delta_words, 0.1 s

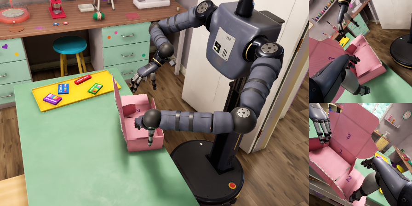R 11 874 1139, -6 98 -19, -90 -14 -42, 96, tips 15 -12 123, 21 106 124, 4 107 125, -12 107 122, -28 104 102. L 34 903 853, -1 100 0, 23 0 -97, 92, tips 15 0 124, 21 -107 123, 4 -107 124, -13 -94 121, -27 -92 108. Base. Camera 1853, 5 64 76, 100 -7 0

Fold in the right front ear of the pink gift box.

R right 2 up 1 away 1 tipaway 0t500501500i500500500m500501500r500500500l500500500 L right 5 up 6 away 43 tipaway 1 ccw 6 tipright 3 close 10t500501500i500512502m500512501r500499500l500495498 B500500500
